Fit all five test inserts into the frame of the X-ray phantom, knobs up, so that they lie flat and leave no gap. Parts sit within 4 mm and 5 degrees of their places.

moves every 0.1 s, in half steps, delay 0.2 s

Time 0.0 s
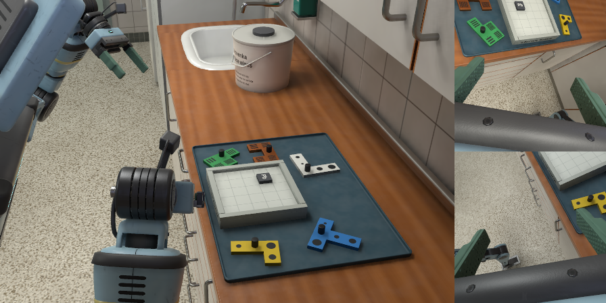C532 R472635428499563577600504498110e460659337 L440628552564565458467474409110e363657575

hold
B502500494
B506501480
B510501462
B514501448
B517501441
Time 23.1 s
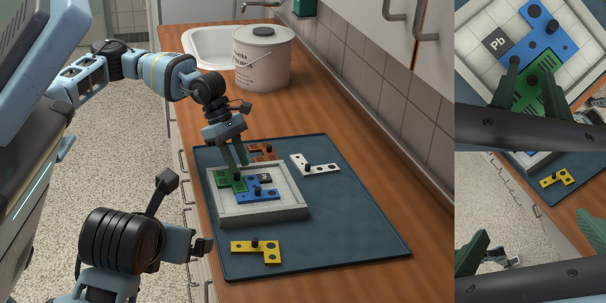C532 R477635403518563575596504474110e444659319 L508677518536587467433500426031e420626574

L607496541499466498500e562482468
L607500543499464498500e567488463
L605506543499464496500e564490460
L601524542501466496500
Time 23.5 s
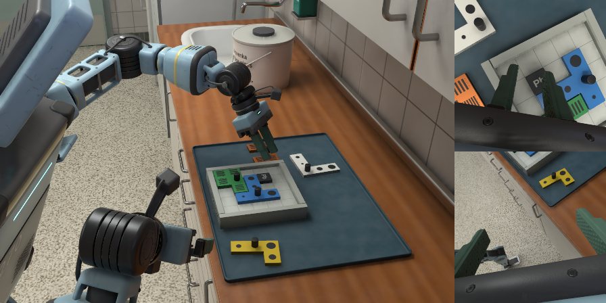C532 R478635403518563575596504474110e444659319 L530674526544586476453499412031e431622569

L590532535501472496500
L571540528500478498500
L547532520500486498500
L520518509
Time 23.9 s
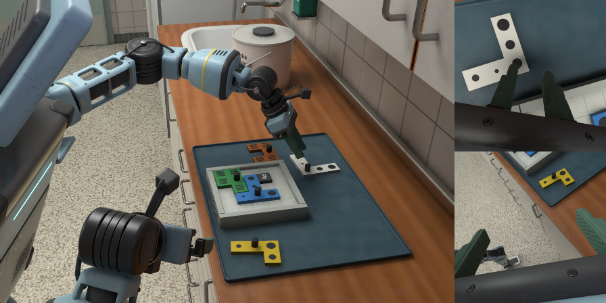C532 R478635403518563575596504474110e444659319 L550679534550585486474500403031e446622560

hold
hold
hold
hold
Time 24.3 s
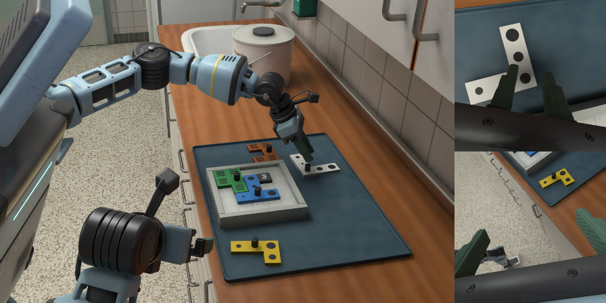C532 R478635403518563575596504474110e444659319 L554682536551585489479500402031e450624556

L501514502
L501528502
L501538502
L501538502
L500532502
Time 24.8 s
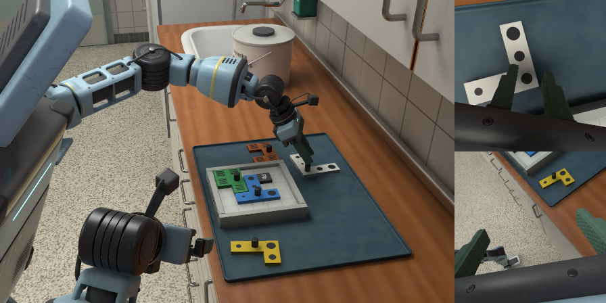C532 R478635403518563575596504474110e444659319 L554685536551585489479500402031e451625556

L500522500
L500512500
hold
hold
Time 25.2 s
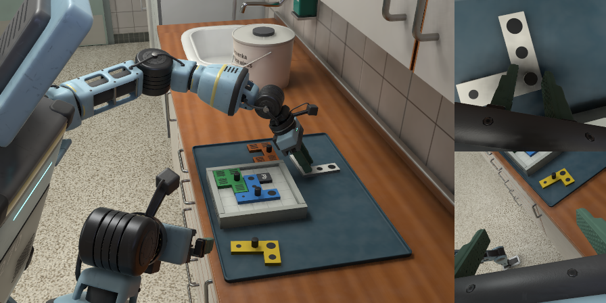C532 R478635403518563575596504474110e444659319 L554692537551585489479500402031e451628555

hold
L500500500500500502469
hold
hold
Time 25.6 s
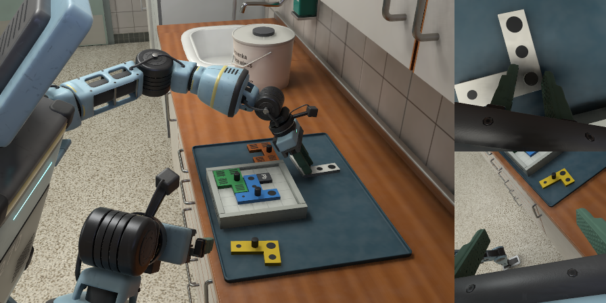C532 R478635403518563575596504474110e444659319 L554692537551585489479500402030e451628555

hold
L500488500
L500464500
L497438495
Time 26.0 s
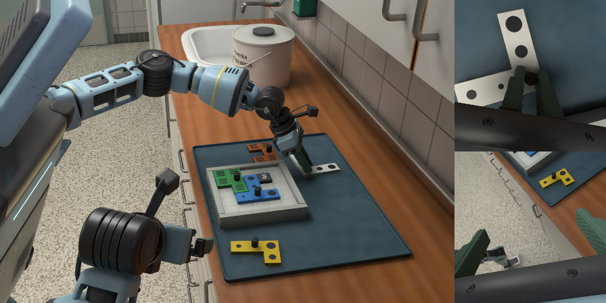C532 R478635403518563575596504474110e444659319 L554692537550586489478500402015e452628555

L490420491
L473424475500502498500e477458517
L450450454e462466528
L433476440500504500500
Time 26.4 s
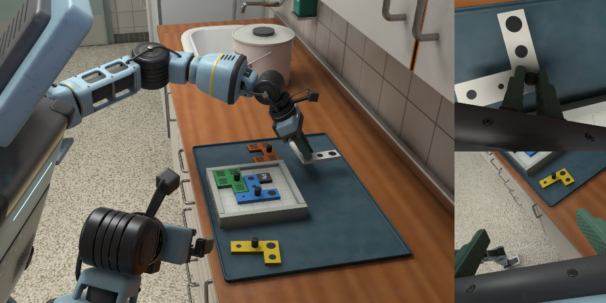C532 R478635403518563575596504474110e444659319 L553679535551585489479500402015e450624556

L428492434
L426500432500504500500
L426502432500504500500
L426500432500504500500
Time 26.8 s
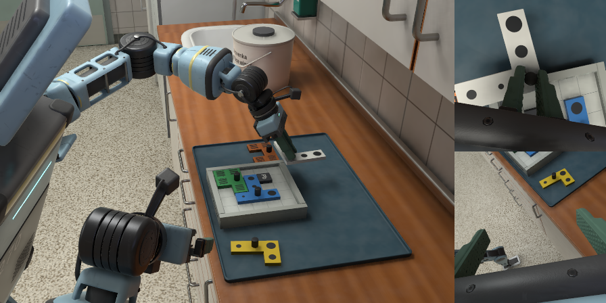C532 R478635403518563575596504474110e444659319 L539674522551585488477500403015e442619562

L424500431
L426500432500504500500e490494508
L428500432e491492502
L428502432500504502500e498490500
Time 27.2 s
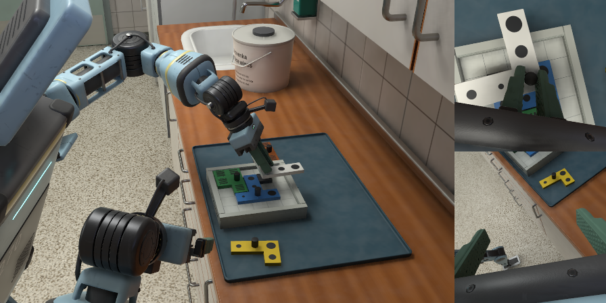C532 R478635403518563575596504474110e444659319 L522674508551585487474500403015e437619566

L428508434
L438508443500502500500
L452510455
L470506472
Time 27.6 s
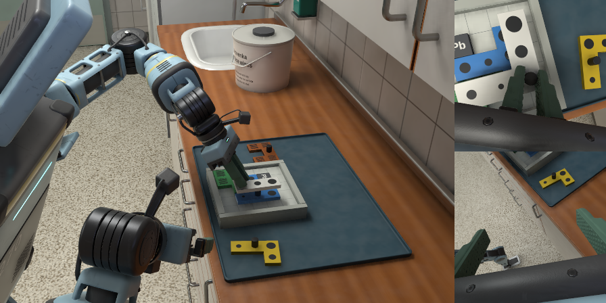C532 R478635403518563575596504474110e444659319 L507675494550585486472500404015e436617566

L487504486
L497502497
hold
hold
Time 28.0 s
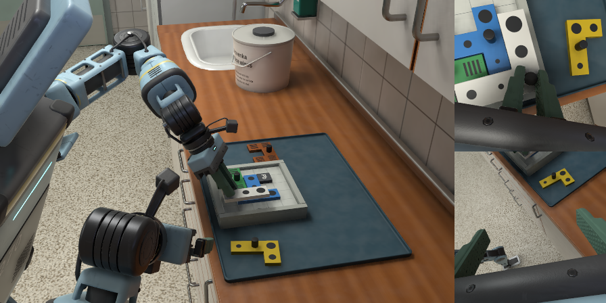C532 R478635403518563575596504474110e444659319 L502676489550585485472500404015e438617565

L500510500
L500520500500502500500
L502526500
L502526500
L500522500
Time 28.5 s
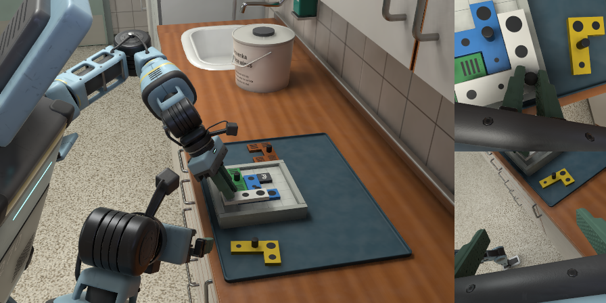C532 R478635403518563575596504474110e444659319 L501679489550585485471500404015e438618565

L500516500
L500514500
L500512500
L500510500
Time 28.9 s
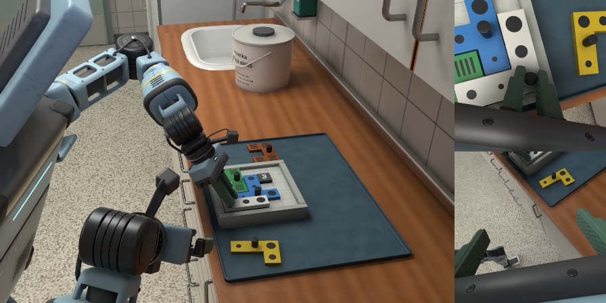C532 R478635403518563575596504474110e444659319 L502683489550585485471500404015e439620564

L500510500e502496499
hold
hold
hold
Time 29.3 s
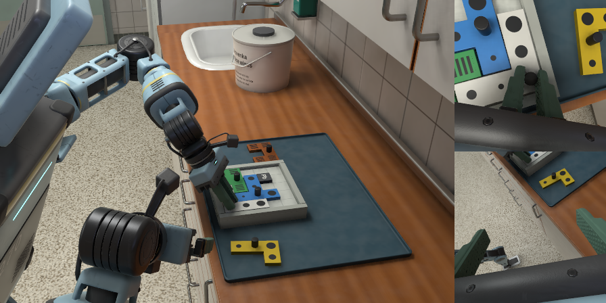C532 R478635403518563575596504474110e444659319 L502686489550585485471500404015e440621564

hold
L500504500500500500516
hold
hold
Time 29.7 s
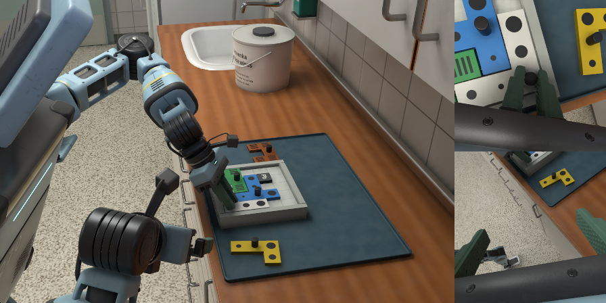C532 R478635403518563575596504474110e444659319 L502686489550585485471500404015e440620564

hold
L500498500
L500480500
L500458498
L507444479500498500500
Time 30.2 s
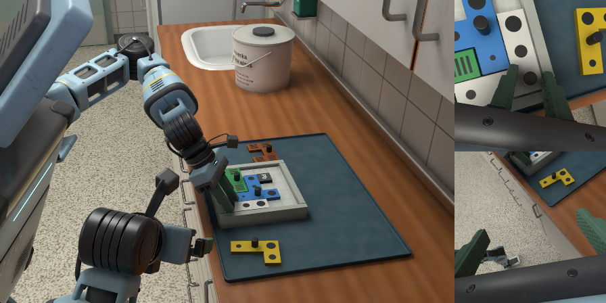C532 R478635403518563575596504474110e444659319 L502686489550585485471500404031e440621564

L519444457500496500500
L531466436501496502500e562464441
L538494421501496502500e574472428
L539518417500496502500e575486422
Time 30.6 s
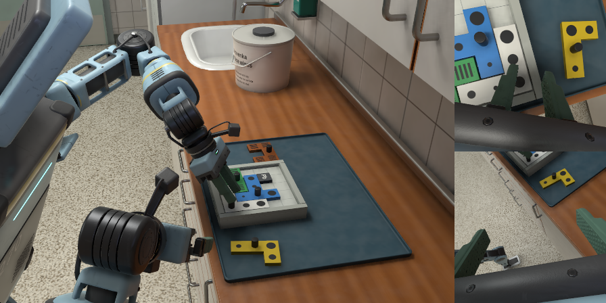C532 R477635404518563575596504474110e444659319 L504675484550585485472500404031e443616561

L534532424500496502500
L528534439500496500500
L521530456
L510518476
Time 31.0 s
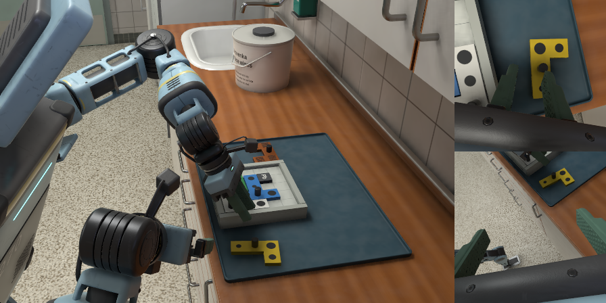C532 R478635403518563575596504474110e444659319 L511678468549586488475500403031e458613545

L504506493
hold
hold
L500514502
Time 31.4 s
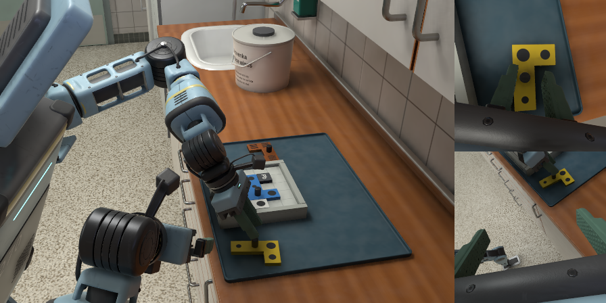C532 R478635403518563575596504474110e444659319 L514682461549586488476500403031e463615539

L501530504500498502500
L501538504
L501538502e505514497
L500532502
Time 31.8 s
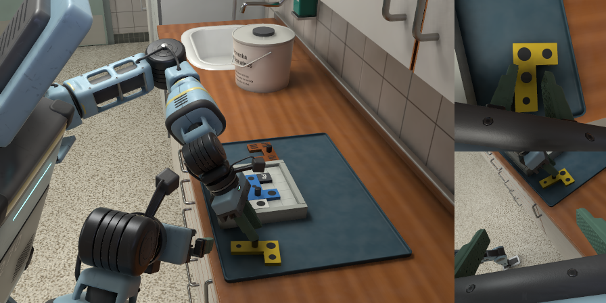C532 R478635403518563575596504474110e444659319 L514685462549586488477500403031e463616539

L500522500
L500512500
hold
hold
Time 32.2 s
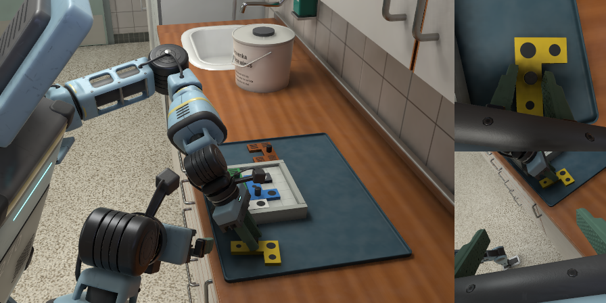C532 R478635403518563575596504474110e444659319 L514692462549586488477500403031e464619538

hold
L500500500500500500469
hold
hold
hold
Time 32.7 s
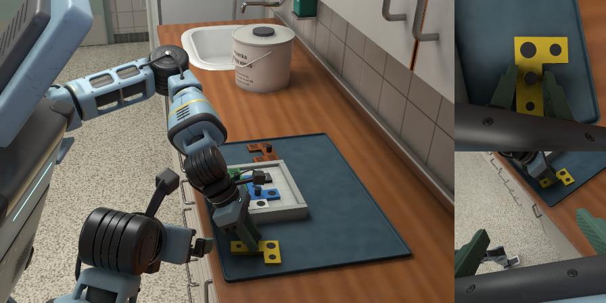C532 R478635403518563575596504474110e444659319 L514692462549586488477500403026e464620538

L500486500
L500462500
L500434506
L501414519500496500500e479456517
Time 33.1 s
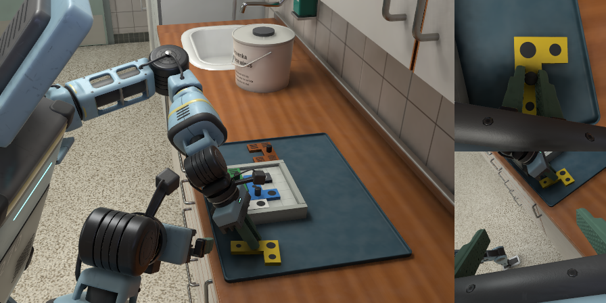C532 R478635403518563575596504474110e444659319 L514692462549587488477500403015e464619538

L505422545500494500500e468458535
L507454578500494500500e455486555
L510484601500492500500e447508569
L511496610500492500500e444516566
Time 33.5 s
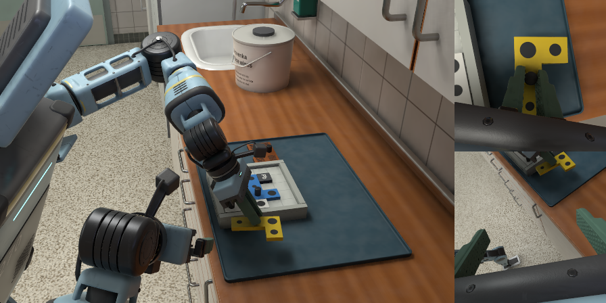C532 R478635403518563575596504474110e444659319 L515676467549586489479500402015e459612543

L512500608500492500500e444516560
L512500608500490500500e443518556
L512500608500490500500e445518548
L512500608500492500500e446520544
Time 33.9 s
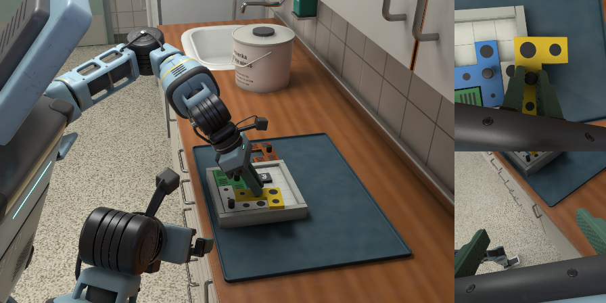C532 R478635403518563575596504474110e444659319 L517674489550586492485500401015e447614557

L512502608500492500500e449520539
L510506606502492499500e453520531
L510508593500494498500e461518525
L508510574500496500500e471514517
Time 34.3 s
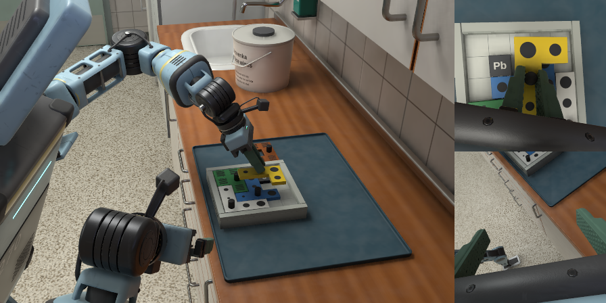C532 R478635403518563575596504474110e444659319 L520674513550587495491499400015e435618567

L505508547e483506510
L501504519
hold
L500500500
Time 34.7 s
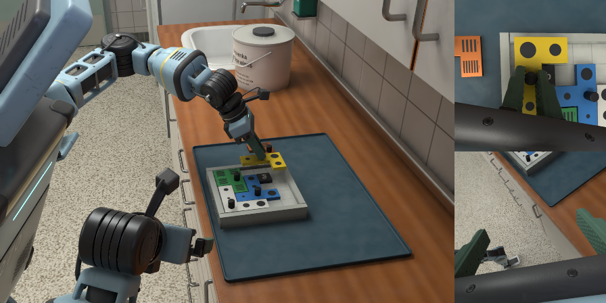C532 R478635403518563575596504474110e444659319 L522676529550586497494499400015e428621571

hold
L500504500
L500514500502500500500
L500524500
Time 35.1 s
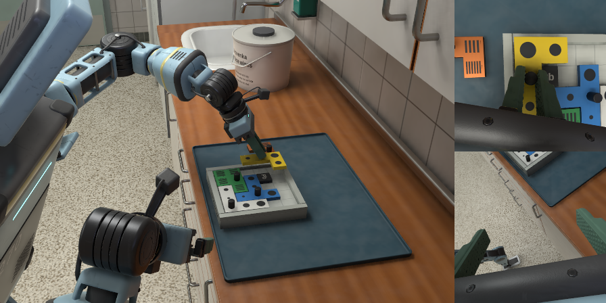C532 R478635403518563575596504474110e444659319 L522676529550586497495500400015e428621571

L500528500
L500524500
L500518500
L500514500
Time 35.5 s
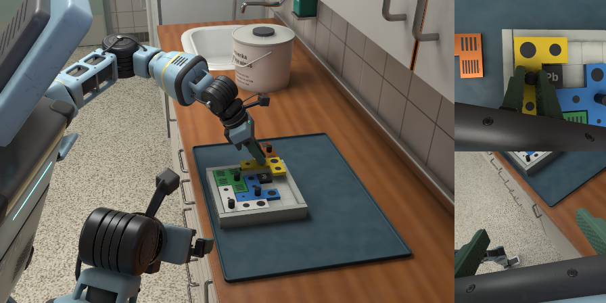C532 R478635403518563575596504474110e444659319 L522681529550587498494501400015e429622571

L500512500
L500512500
L500510500
L500508500
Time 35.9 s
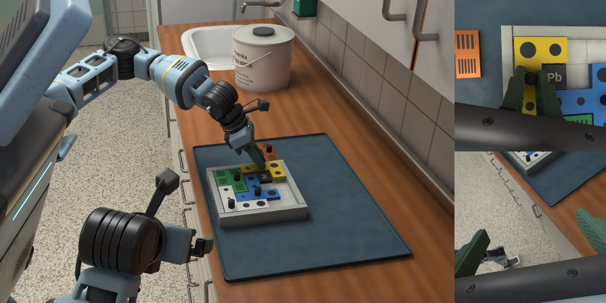C532 R478635403518563575596504474110e444659319 L522684529550587498495501400015e429623571

hold
hold
hold
L500500500502498500516
hold
